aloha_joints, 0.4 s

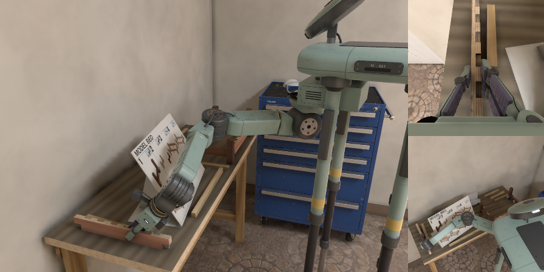R joints -42 96 -104 72 -121 87 104, 533 640 33, 65 14 -75, 22 -97 1, 18. Torso joints 619. Base. Camera -106 1187 660, 52 -77 -36, -83 -55 -2
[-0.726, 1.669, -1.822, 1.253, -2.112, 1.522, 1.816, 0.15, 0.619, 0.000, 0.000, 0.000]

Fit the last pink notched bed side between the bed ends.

[-0.718, 1.712, -1.792, 1.261, -2.082, 1.553, 1.788, 0.01, 0.619, 0.000, 0.000, 0.000]
